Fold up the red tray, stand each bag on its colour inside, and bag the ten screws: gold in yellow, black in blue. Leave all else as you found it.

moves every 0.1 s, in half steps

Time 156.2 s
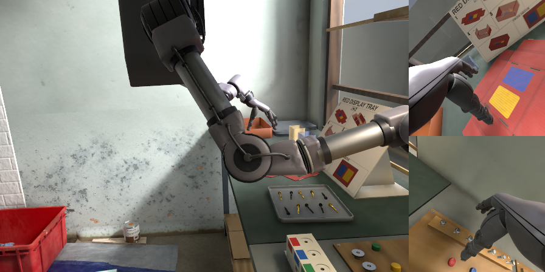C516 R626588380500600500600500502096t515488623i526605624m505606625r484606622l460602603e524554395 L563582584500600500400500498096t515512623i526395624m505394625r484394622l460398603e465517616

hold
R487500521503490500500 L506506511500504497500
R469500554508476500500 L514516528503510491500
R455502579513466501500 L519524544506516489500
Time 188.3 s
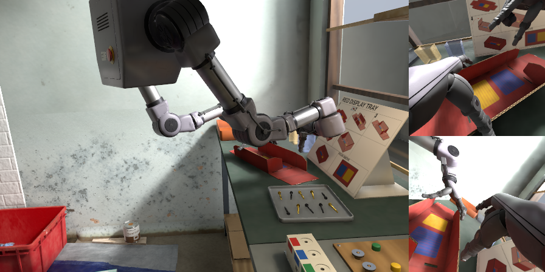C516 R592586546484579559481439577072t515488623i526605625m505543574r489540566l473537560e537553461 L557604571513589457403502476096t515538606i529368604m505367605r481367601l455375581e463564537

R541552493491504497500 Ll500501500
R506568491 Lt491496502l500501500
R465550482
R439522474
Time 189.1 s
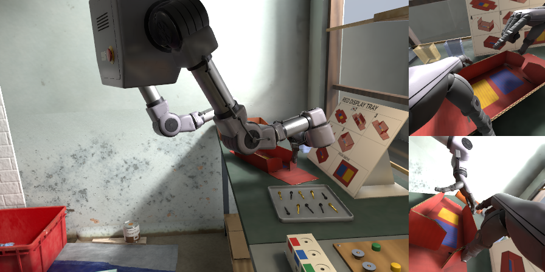C516 R582596545487581557481441579073t514486622i526605625m505543574r489540566l473537560e526559460 L557604571512589456403501476096t515538606i529368604m505367605r481367601l455373578e464564537

R474500567506500503500
R493500567t501502501
R510502555503500500500t501503501
R517502542
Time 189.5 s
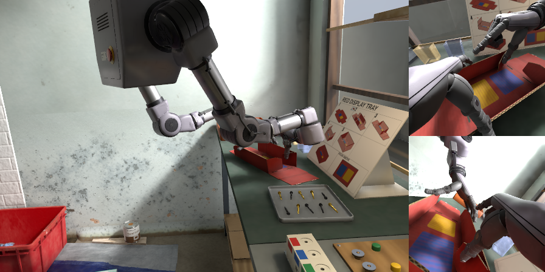C516 R579596559486579560482438577073t516487623i526605625m505543574r489540566l473537560e528555469 L557604571512589456403501476096t515538606i529368604m505367605r481367601l455373578e464564537

R514500520
R504492504t499507502i500498501
R491464492t497511502i500495501 Lt492496502
R486436480499502499500t497514502i499492501 Li500501501
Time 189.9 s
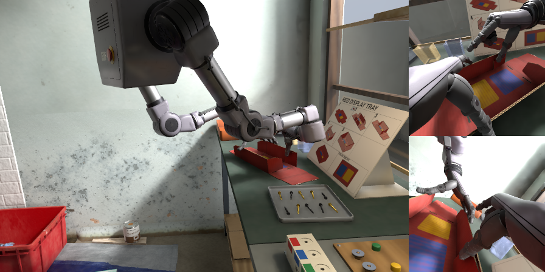C516 R581595562486579560482438577070t518489623i526604625m505543574r489540566l473537560e529554471 L557604571512589456403501476096t515538606i529367604m505367605r481367601l454373578e464564538

R493448459489508497500t497513499i499491500 Ll501503503
R500478438479514496500t499510495i499490500
R505502424473518496500t500509491i499490496
R509510419469520495500t500505493i499490491 Lt491496502i500501501
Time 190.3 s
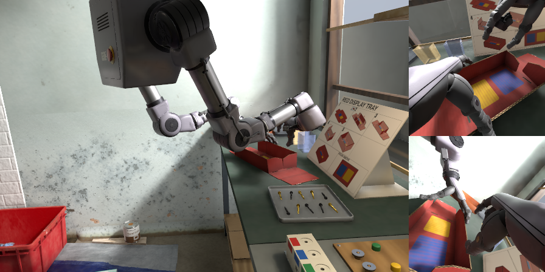C516 R582586550493586551488449585044t515508620i524589625m505543574r489540566l473537560e520560466 L557604571512589456403501476096t515538606i529367604m505367605r481367601l454373578e464564538

R511514418466520495500t500504493i500495493 Ll501503503
R512514419469520495500t500504494i500497493 Li500502501
R512514419469522495500t500503499i500498500 Ll501503503
R512516419467522493500t500509500i499490498m500500498r500500498l500500498 Ll501503503
